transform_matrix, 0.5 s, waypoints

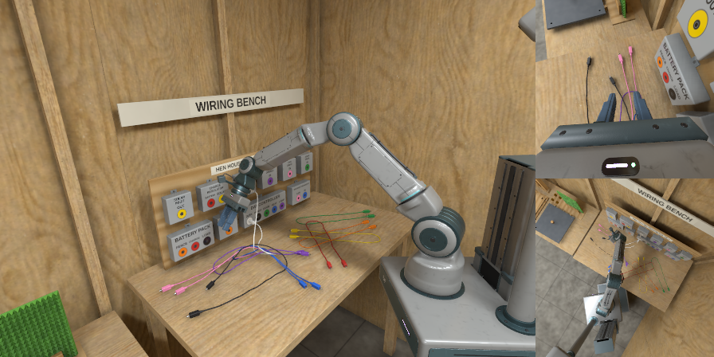R 702 -163 186, 45 36 -82, 63 -78 0, 31. Base. Camera 445 765 658, 9 -95 -31, -100 -8 -5
matrix: 0.635 0.629 0.447 0.702 0.517 -0.777 0.359 -0.163 0.573 0.003 -0.819 0.186; gripper: 0.031
base: 0.000 0.000 0.000

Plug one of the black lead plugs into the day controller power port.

matrix: 0.326 0.917 0.231 0.740 0.754 -0.399 0.522 -0.081 0.571 0.004 -0.821 0.121
